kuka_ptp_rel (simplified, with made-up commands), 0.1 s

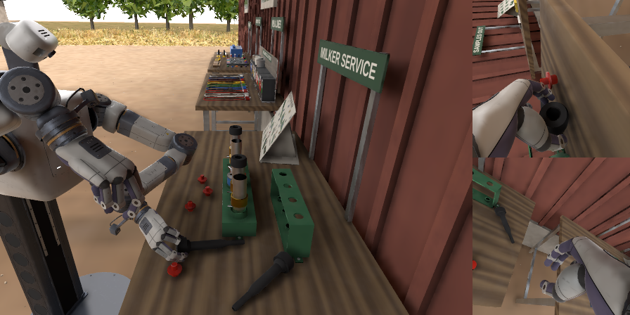R joints 127 68 -97 113 -93 84 -135, 503 -305 335, -1 -1 -100, 100 0 -1, 24, tips 15 27 124, 24 66 125, 6 67 125, -10 40 66, -21 39 59. L joints 65 12 -99 113 -1 -86 25, 497 -63 31, 72 37 -59, -46 89 -1, 66, tips 15 -6 125, 24 -87 125, 6 -87 125, -10 -40 66, -21 -39 60. Torso joints 590. Base. Camera 797 -680 641, -20 88 -43, 97 22 1

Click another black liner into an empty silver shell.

L: GRIP(57.0)
L: SET_thumb({thumb_x 0.0, thumb_y -2.2, thumb_z 0.0})
L: SET_index({index_x 0.0, index_y 3.1, index_z 0.0})
L: SET_middle({middle_x 0.0, middle_y 2.6, middle_z 0.0})
